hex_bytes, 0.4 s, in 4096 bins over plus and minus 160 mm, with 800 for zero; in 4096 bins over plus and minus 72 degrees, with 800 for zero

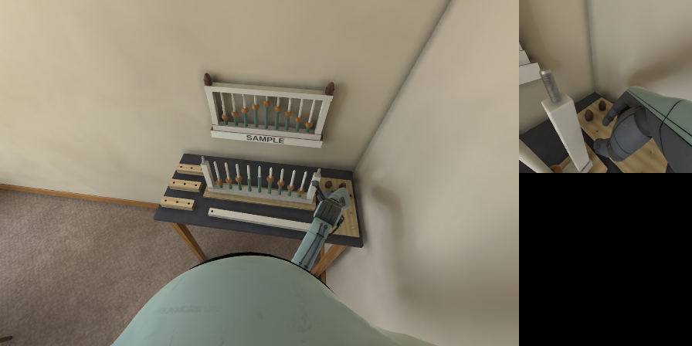R 284 786 482, -18 82 54, 95 1 30, 16, tips 20 31 149, 21 81 150, 8 52 89, -13 49 79. Base. Head -9 53. Camera 1687, 0 79 61, 100 0 0

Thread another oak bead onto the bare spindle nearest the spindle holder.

718B8593F8807FB73ADB5800800800800800800800800800800800800800800800800800
